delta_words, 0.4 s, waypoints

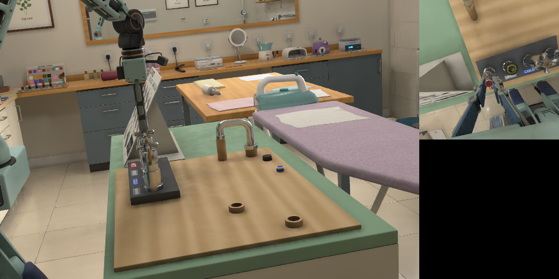R -221 278 1410, 1 100 1, 13 1 -99, 19. Base. Camera 436, -2 24 97, 99 10 0

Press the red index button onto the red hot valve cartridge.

R down 8 close 10 B500500500
